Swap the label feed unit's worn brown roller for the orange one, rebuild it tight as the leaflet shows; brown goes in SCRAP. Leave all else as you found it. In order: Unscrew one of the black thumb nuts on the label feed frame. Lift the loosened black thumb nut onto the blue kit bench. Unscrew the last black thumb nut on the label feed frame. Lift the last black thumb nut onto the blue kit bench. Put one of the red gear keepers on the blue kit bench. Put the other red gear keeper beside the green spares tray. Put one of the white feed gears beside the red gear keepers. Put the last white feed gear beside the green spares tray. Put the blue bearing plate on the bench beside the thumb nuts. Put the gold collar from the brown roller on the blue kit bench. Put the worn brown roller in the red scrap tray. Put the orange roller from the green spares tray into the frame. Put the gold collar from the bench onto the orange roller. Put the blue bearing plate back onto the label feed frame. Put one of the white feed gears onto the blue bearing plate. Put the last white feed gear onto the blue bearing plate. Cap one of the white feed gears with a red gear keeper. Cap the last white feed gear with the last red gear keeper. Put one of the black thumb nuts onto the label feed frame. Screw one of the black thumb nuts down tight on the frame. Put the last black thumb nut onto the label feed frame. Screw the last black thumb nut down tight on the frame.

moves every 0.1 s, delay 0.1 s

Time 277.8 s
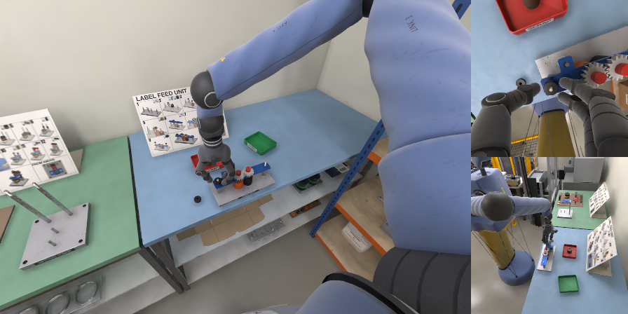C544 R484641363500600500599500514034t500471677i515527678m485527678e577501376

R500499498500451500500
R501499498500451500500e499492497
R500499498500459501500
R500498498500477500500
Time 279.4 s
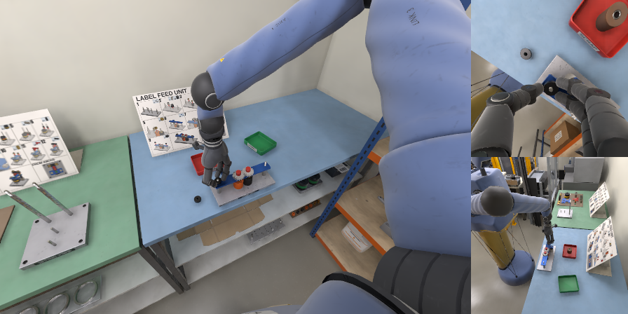C544 R484641363500600500552500585022t500477677i515521679m485522678e575497375

R499500500500547500500t500508497i500494498m500496498
R499499499500549499500t500508497i500494498m500495498e504509503
R499499499500549499500
R499499500500549500500e504508502
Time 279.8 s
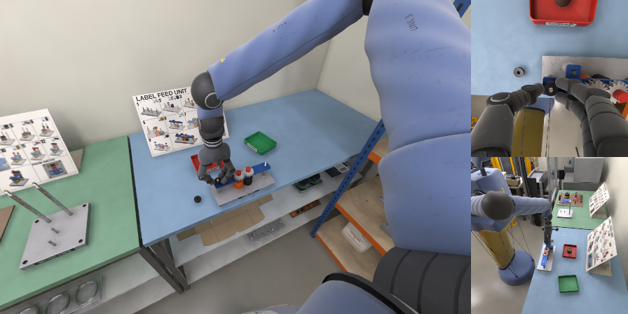C544 R484641363500600500594500534020t500479676i515520678m485521677e576500376

R499499500501549500500
R499498499501549500500m500496499
R500499499500549500500
R500499500499549500500e506509502
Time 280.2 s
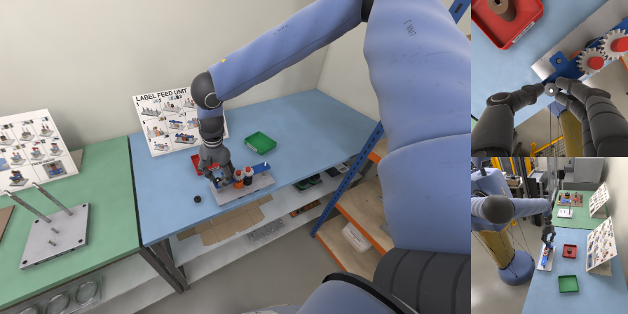C544 R484641364500600501593501464020t500479676i515520678m485521677e578504377

R500499499500549499500
R500499499500549499500
R500499499500549500500e507510502
R500499499500549500500
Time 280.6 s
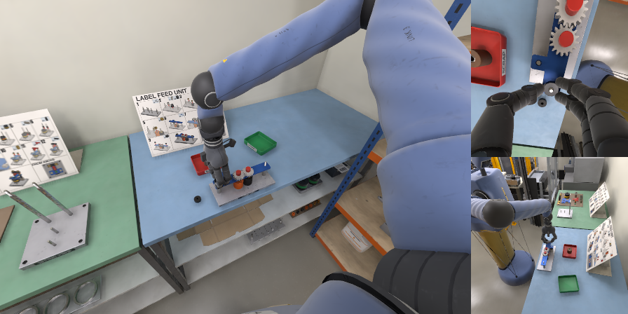C544 R485641364500600500547500412019t500479676i515520678m485521677e579507378

R500499499500549500500
R500499499500549500500e506510502
R500499499500549500500
R499499498500549499500e503507502
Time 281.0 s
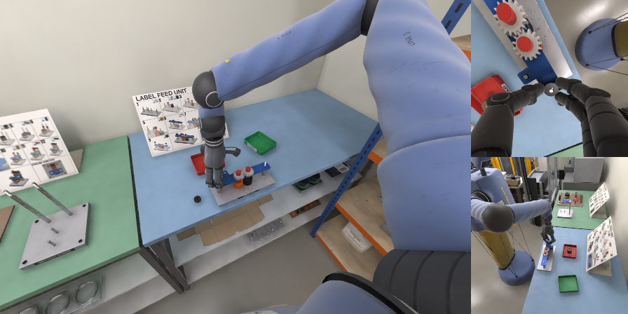C544 R485641364500600500478500402019t500479676i515520678m485521677e581511379

R500499498500549500500
R499499498500549500500
R500499498500549500500e506510502
R499499498500549500500
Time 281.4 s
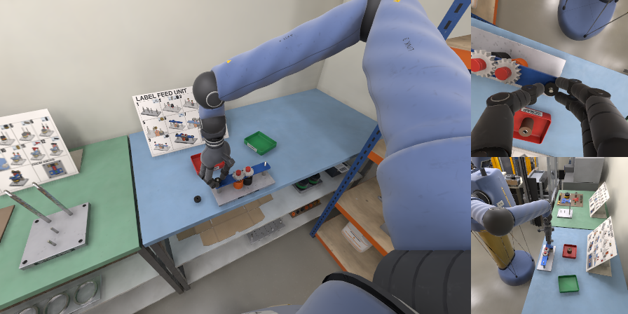C544 R485641364500600500420500441019t500479676i515520678m485521677e583514380

R499499498500549500500e503507501
R499499498500549500500
R499498498500549500500
R499499498500549500500e503508501
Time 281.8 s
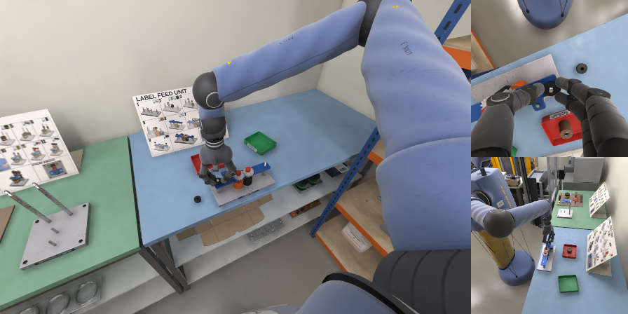C544 R485642363500600500400500508019t500479676i515520678m485521677e584517380

R499499498500537500500
R499499499500518500500
hold
hold
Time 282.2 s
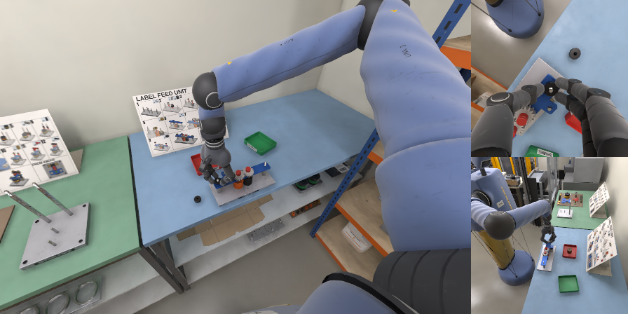C544 R485642363500600500412500548019t500479676i515520678m485521677e584519381

R499498499t500505499i500496499m500497499
R499497499500496500500t500501500i500499500m500499500
R500497500500480500500t500499500i500501500m500501500
R500497500500462500500t500498500i500502500m500503500e501495498
R500498500500453500500t500497500i500503500m500504500
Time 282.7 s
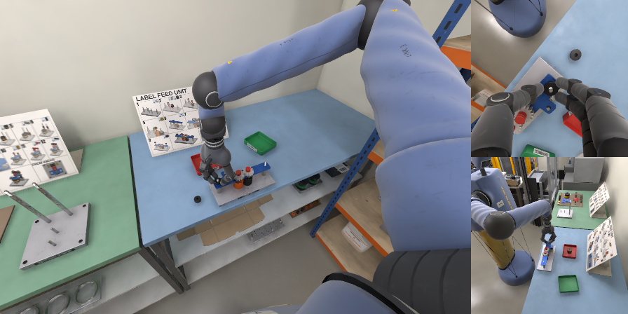C544 R485641363500600500407500538021t500477677i515521678m485521677e584518381

R499498500501451500500t500496500i500505500m500505500e499494498
R499499500501451500500t500495500i500505500
R499498500500451500500e499493498
R499499500500451500500m500501501
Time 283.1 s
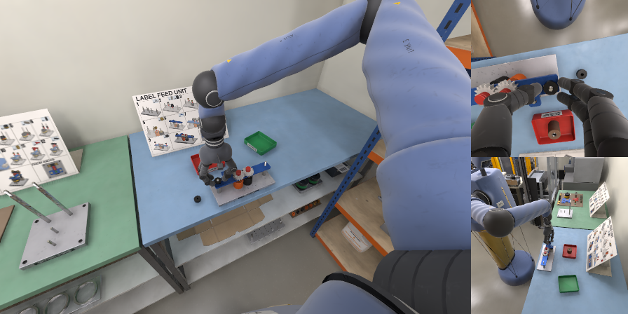C544 R485641364500600500405500470030t500473677i515526678m485526677e583515380

R499498500500451500500
R498499499500451500500e498494499
R498498499500451500500
R498498499501451500500
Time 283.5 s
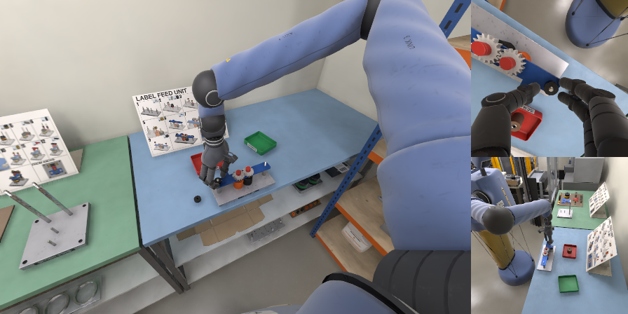C544 R485641364500600500448500415034t500471677i515527678m485527678e582512379

R498499499500451500500e499496499
R498499499500451500500e498493498
R498498499500452500500
R499498498500452500500e499493498
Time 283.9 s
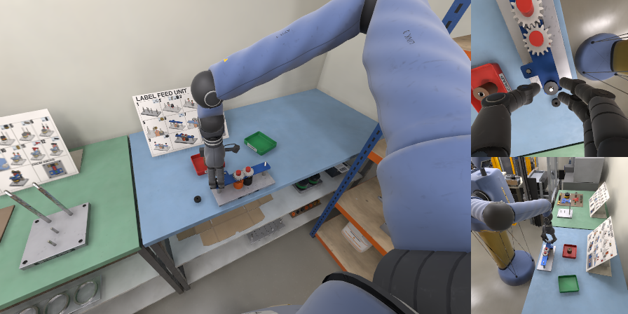C544 R484641364500600500517500401034t500471677i515527678m485527678e580509379

R499499498500451500500
R498499498500450501500e498493498
R498499498500450501500
R499498498501450500500
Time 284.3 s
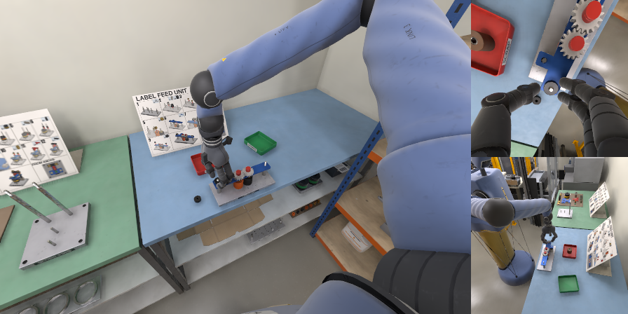C544 R484641364500600500577500436034t500471677i515527678m485527678e579506378

R499498497501450500500e498493498
R499498497500451500500
R500499497500451500500e499493497
R500499498500451500500
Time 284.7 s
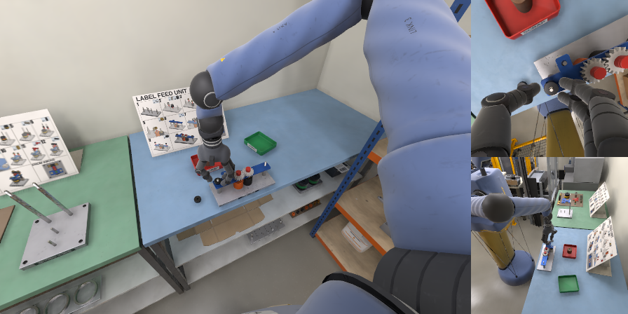C544 R484641363500600500600500503034t500471677i515527678m485527678e577502377

R500498498500451500500e499493497
R500498497500451500500
R500499497500452500500e499493498
R500499498500465500500
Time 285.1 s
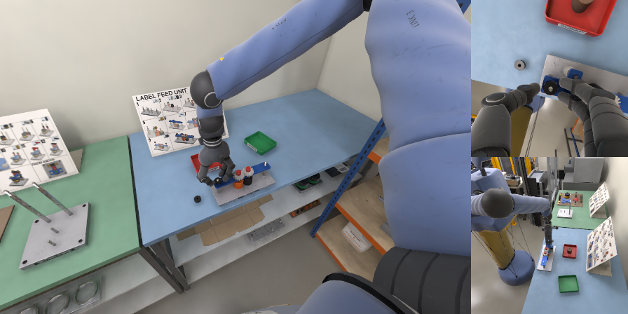C544 R484641363500600500573500568034t500471677i515527678m485527678e575498375

hold
R500499499500497500500
hold
Rt500502500i500498500m500498500
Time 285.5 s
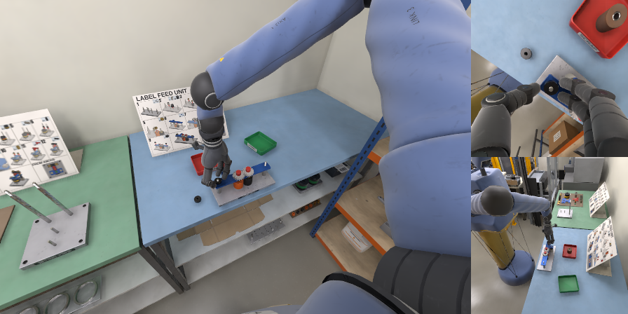C544 R484641363500600500549500587034t500471677i515527678m485527678e575497375

Rt500505500i500495500m500494500
Ri500495500
R499500498t500505500i500495500m500494500
Rt500505500i500495500m500495500
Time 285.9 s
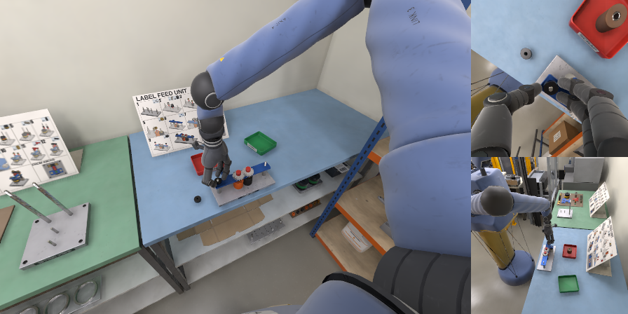C544 R484641363500600500549500587026t500475677i515524678m485523678e575497375

R500501499t500501500i500499500m500499500
Rt500502499i500497499m500497499
R499500499500514500500t500506497i500495497m500494497
R498500499500533500500t500510496i500492497m500492497e504508503
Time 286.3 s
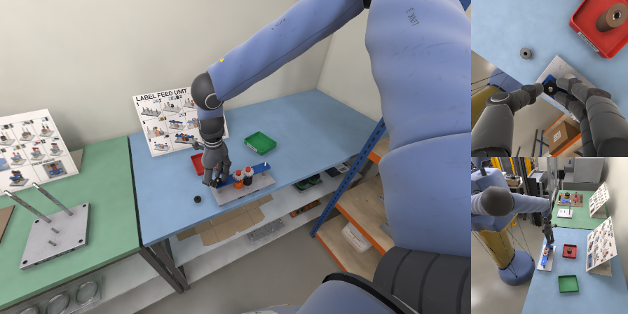C544 R485641363500600500549500587022t500477677i515521678m485521679e575497375

R498499499500546500500i500493498
R498499500500549500500t500509497m500492497e505509503
R498499500500549500500
R499499500500549500500i500493498
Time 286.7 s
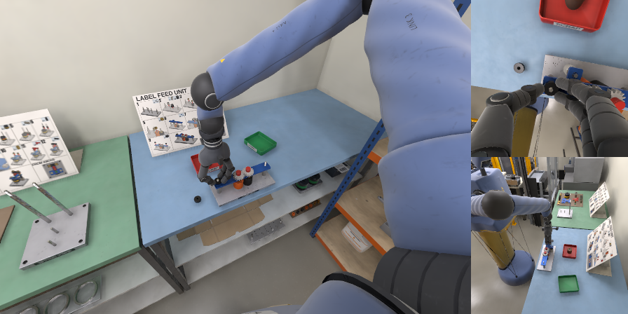C544 R484642363500600500589500546019t500479676i515520678m485520678e576500376

R499499500500549500500e506511503
R499499500500549500500
R499499500500549499500e504509503
R500499500500549499500
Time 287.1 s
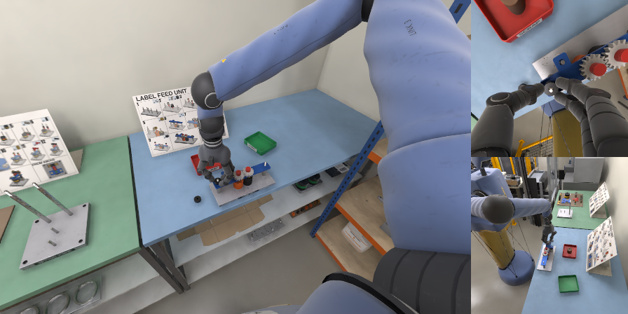C544 R484642364500600500597500477019t500479676i515520678m485521678e578504377

R500499500500549500500e506510502
R500499500500549500500
R500499499500549500500e504507501
R500499499500549499500
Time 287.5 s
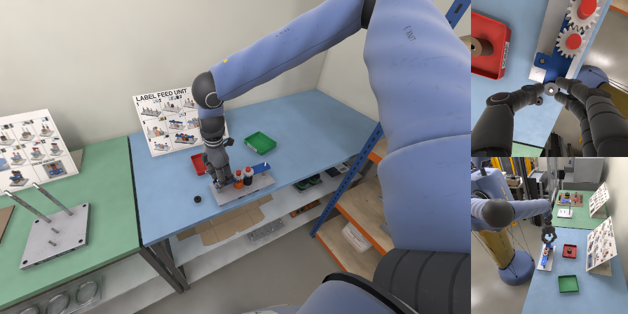C544 R484642364500600500559500419019t500479676i515520678m485521678e580508378

R500499499500549499500
R500499499500549500500
R501499499500549500500e506508501
R500499499500549500500
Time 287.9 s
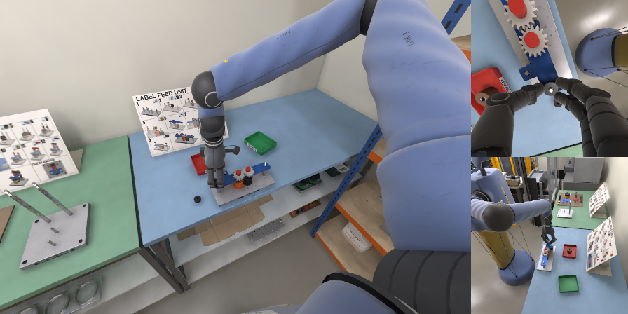C544 R485641364500600500492500400019t500479676i515520678m485520678e582511379

R500499498500549499500
R500499498500549500500e506510502
R500499498500549500500
R500499498500549500500e504507501
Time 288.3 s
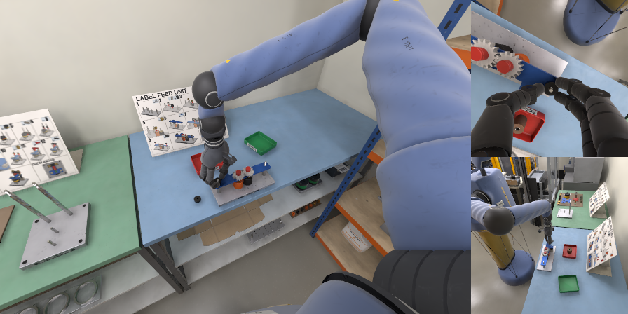C544 R485642364500600500428500430019t500479676i515520678m485520678e583514380

R500499497500549499500
R500499497500549499500
R499500498500549500500e506511502
R499500499500549500500
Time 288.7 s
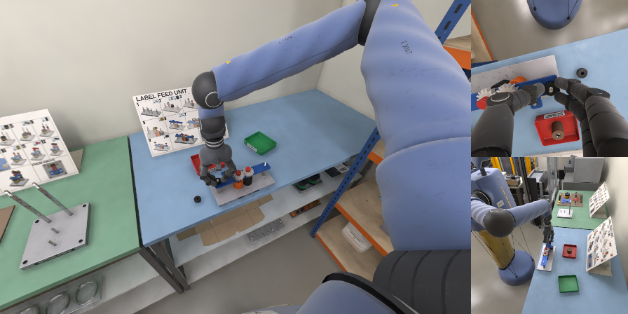C544 R485641363500600500400500493018t500479676i515518677m485521677e583517381

R499501498500542500500e503507501
R499501498500524500500
R500501499t500505498i500501500m500495499
Rt500502500i500503501m500497500
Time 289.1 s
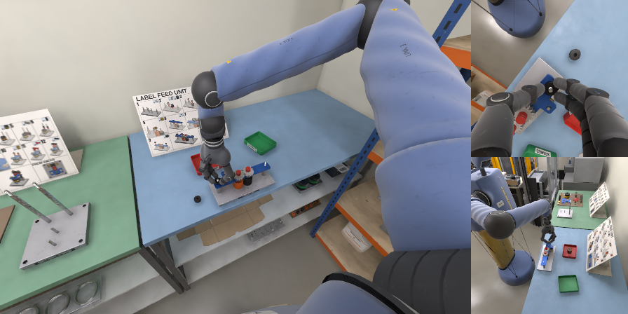C544 R485641363500600500412500547016t500480675i515516676m485520677e584518381

hold
Rt500502500i500501501m500497500
R500501499t500501500i500498500m500499500
R500500499t500499499i500499499m500501499
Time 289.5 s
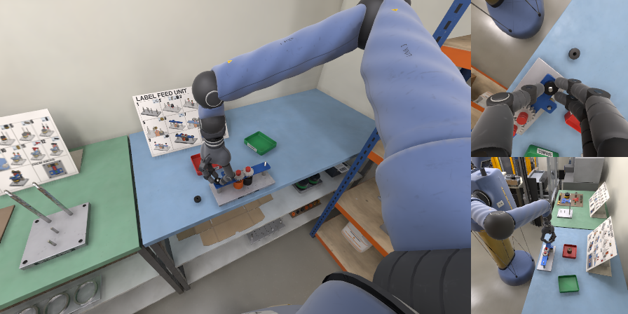C544 R485641363500600500412500548019t500479676i515519677m485521678e584518381

Rt500498499i500500499m500502499
R500495499t500496499i500502499m500504499
R500484499t500493500i500507500m500507500e503488496
R498476498500497500500t500492501i500511501m500508501e501472492
R495476497500488500500i500509501e495466490
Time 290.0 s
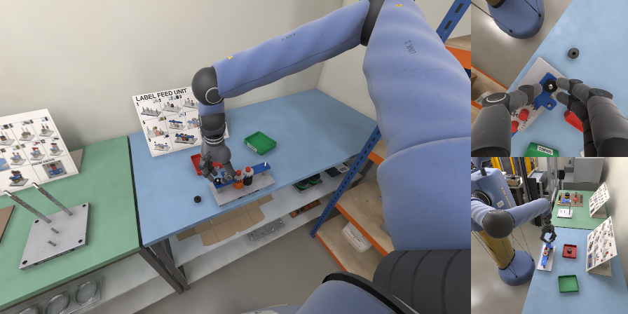C544 R485637363500600500412500547028t500473675i515523677m485526677e585516380

R491482495500477500500t500496501e491476493
R487489495500468500500
R486494495500463500500
R486497495500461500500e485493500
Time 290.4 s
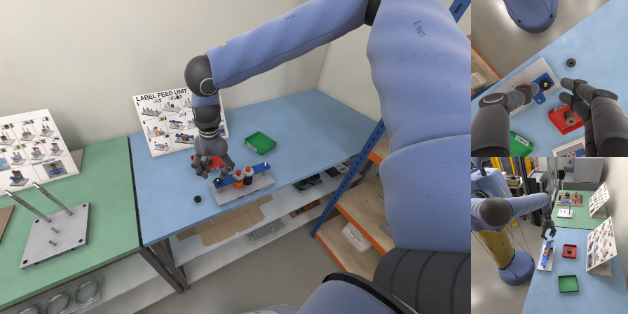C544 R482631362500600500401500513039t500469676i515530677m485530678e581505377

R485497495500461500500
R485498494500461500500
R485500494500461500500
R486502494501461500500e485497501
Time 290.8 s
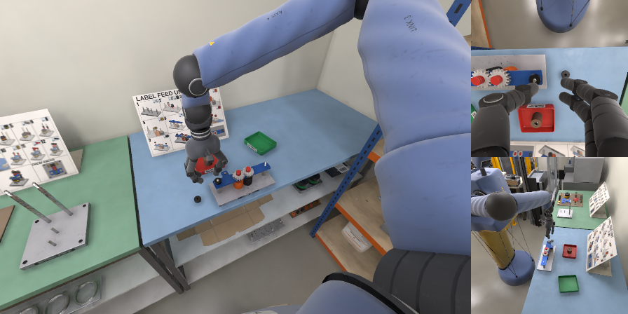C544 R476631360500600500410500457039t500468676i515530677m485530678e574502377

R486507495501461500500e486508505
R485514494500461500500e485514507
R485523494499461500500e481514507
R485528494500461501500
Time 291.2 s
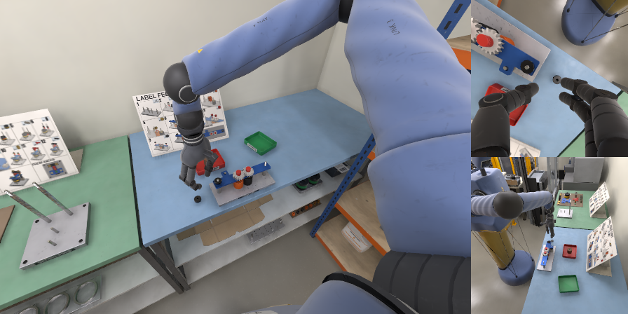C544 R470635358500600500447500415039t500468676i515530677m485530678e566504379

R486530495501463501500
R488528495501468501500
R491523496500474500500e484511504
R493515496500481500500e489509503
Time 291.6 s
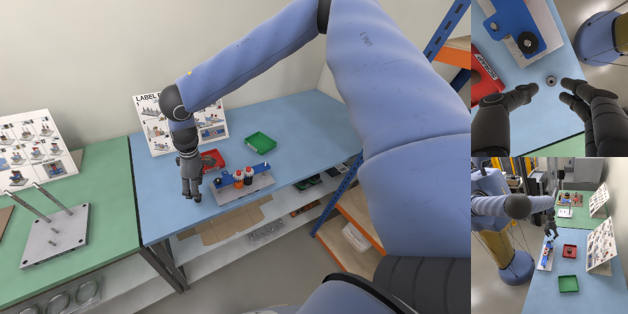C544 R465648356500600500495500400039t500468676i515530677m485530678e557510381

R495509497501488501500e495506502
R498504498501494501500
hold
R499498499500500500500
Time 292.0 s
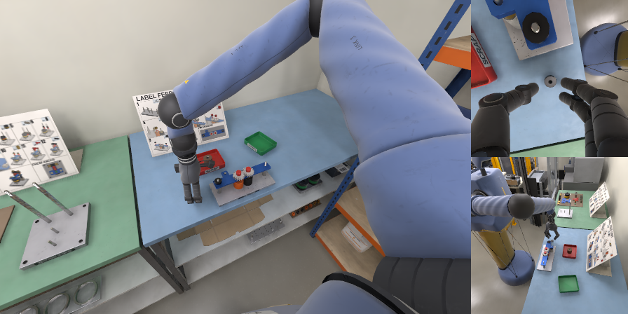C544 R463652356500600500510500401039t500468676i515530677m485530678e553512382

hold
hold
hold
hold
R499508498
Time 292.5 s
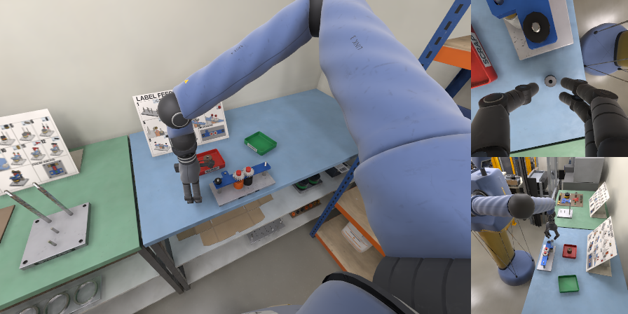C544 R463652356500600500510500401039t500468676i515530677m485530678e553512382

R499517499
R500522499
R500519499
R500515499
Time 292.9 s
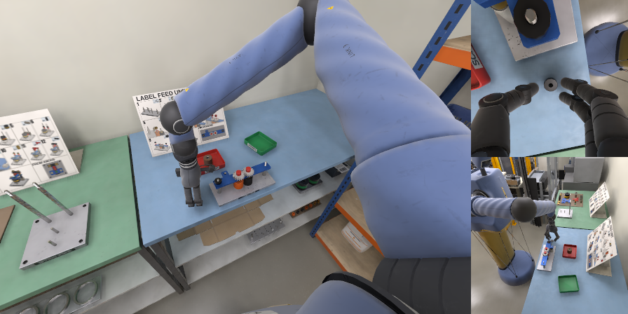C544 R463659356500600500510500401039t500468676i515530677m485530678e551517383

R500509499
R500504498
hold
hold
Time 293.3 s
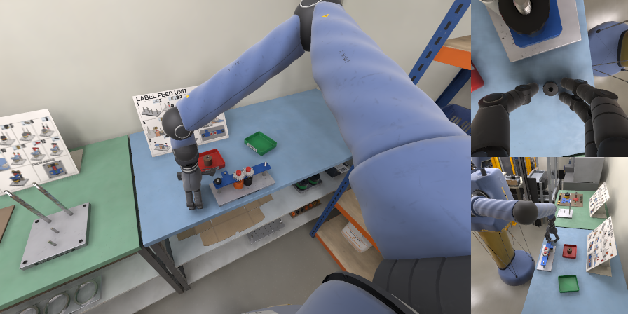C544 R463662356500600500510500401039t500468676i515530677m485530678e551520384

R499499499t500503500i500497500m500497500
R499498499t500511500i500489500m500489500
hold
Rt500501500i500499500m500499500
Rt500504499i500498499m500497499
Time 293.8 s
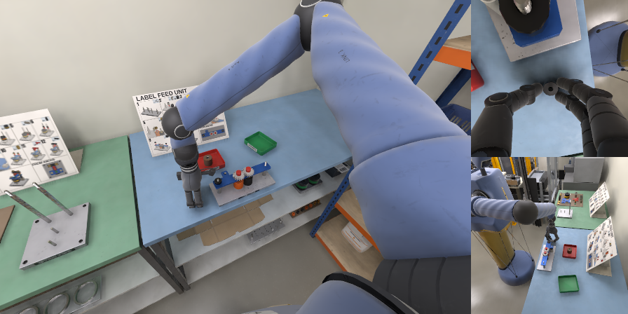C544 R463662356500600500510500401022t500477676i515522678m485521678e551520384

Rt500505498i500497499m500497499
Rt500508498i500494499m500494499
Rt500504499i500496499m500496499
Rm500497499
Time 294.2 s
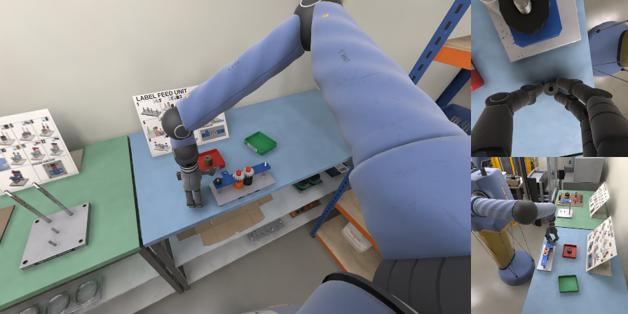C544 R463662356500600500510500401020t500478676i515522677m485520677e551520384

Ri500496499
hold
hold
R501486500e504490497
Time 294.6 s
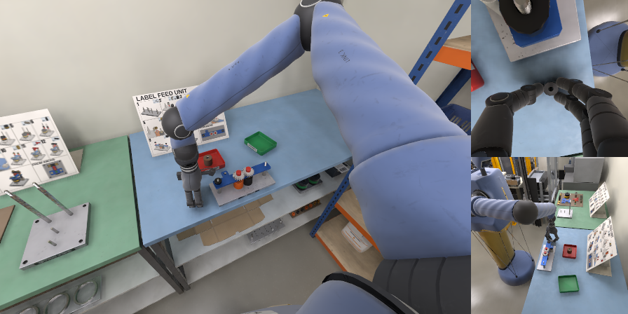C544 R463662356500600500510500401020t500478676i515521677m485520677e551520384

R502473500500499500500e510480495
R508460502500493500500e520471492
R515453505500486500500e529468490
R522448509500482500500e537463486
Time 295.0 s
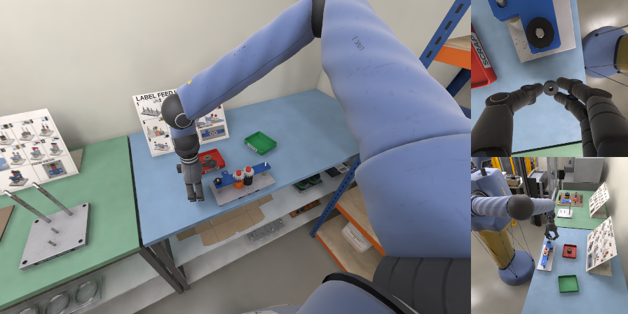C544 R466650357500600500517500401020t500478676i515521677m485520677e555512382

R527450511500480500500t500505499i500495499e541464484
R530462512500475499500t500506498m500496499
R531476513499469499500
R534489515499465499500t500507498i500494498
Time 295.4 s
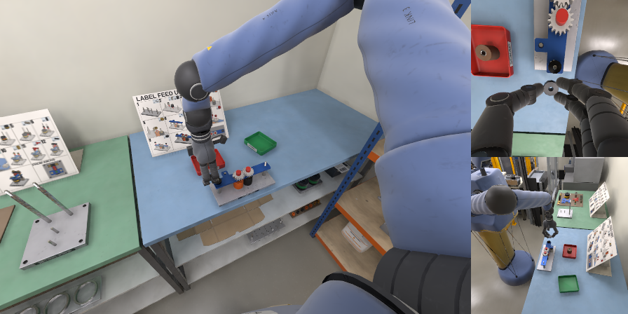C544 R477633362499600501548501412020t500478676i515521678m485520677e571498376

R538495516500463499500t500506498e540494490
R541497516501461500500e540495488
R542497517501461500500e542497487
R543498517500461499500e542500487
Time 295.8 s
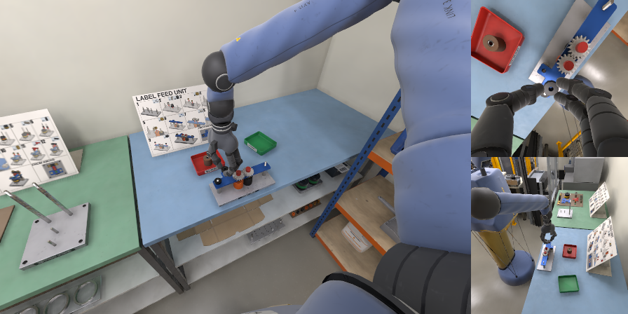C544 R493631369499600500587501450020t500479676i515521678m485520677e587494371

R543499517500461499500e540501486
R542499517500461500500e540501485
R542498517501461500500
R542498517501461499500
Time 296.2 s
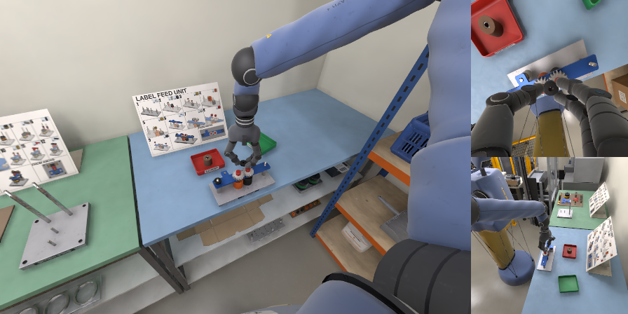C544 R512631377499600500600501504020t500479676i515521678m485519677e605494365

R541499516501462499500
R536502514500467499500e537517489
R529505512500473499500e535531495
R521508509500480499500e528534499
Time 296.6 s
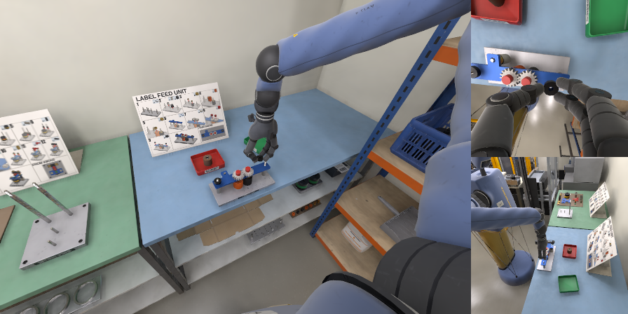C544 R528631384499600500585501553020t500479676i515521678m485519677e621497359

R515509506501486499500e518524499
R507505502501493500500e508511499
Rt500505498m500497499
Rt500504499i500495499m500498500
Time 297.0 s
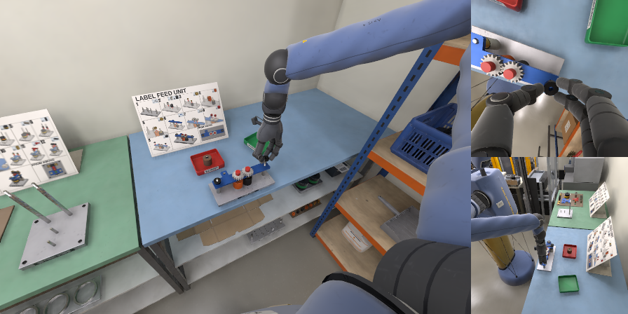C544 R533635387499600500575500567020t500479676i515521678m485519677e628507358

R499498499500500499500
R500499499
Rt500504499
hold
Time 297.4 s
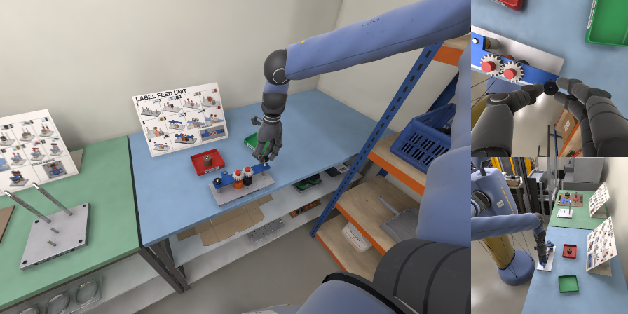C544 R533635387500600500574500567020t500478676i515521678m485520678e628506359

hold
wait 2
R498498499
hold
hold
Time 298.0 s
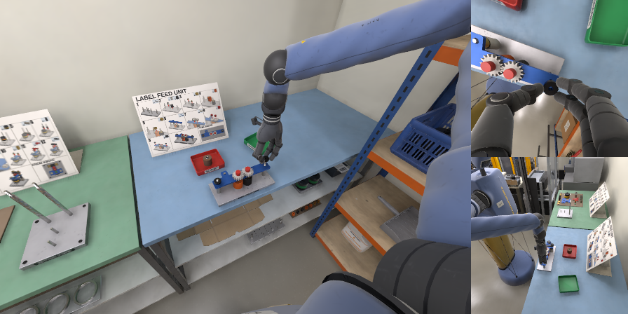C544 R533635387500600500575500567020t500478676i515521678m485520678e628506359

hold
R500502498e505510501
R500506498e507515502
R500508498e506518503
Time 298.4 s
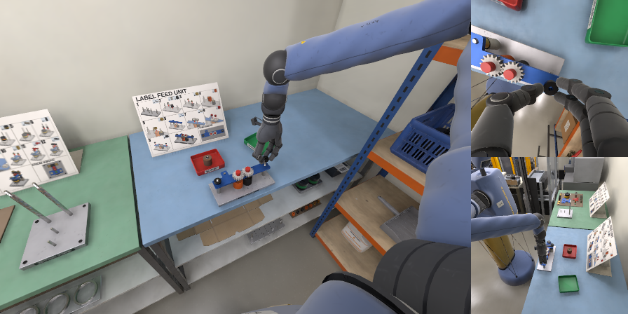C544 R533636387500600500574500567020t500478676i515521678m485520678e628507359

R499507499e505516503
hold
hold
R499498498
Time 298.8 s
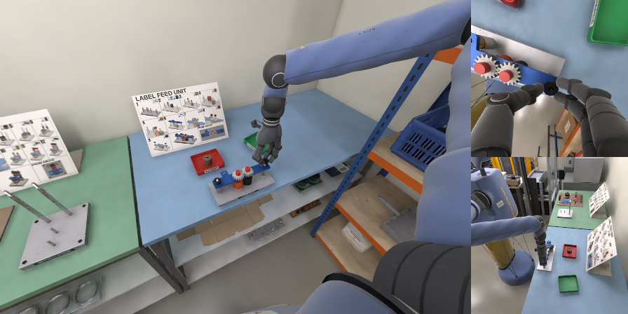C544 R533638387500600500575500567020t500478676i515521678m485520678e629512360

hold
R499499498i500494498m500497499
R499503499
R499507499
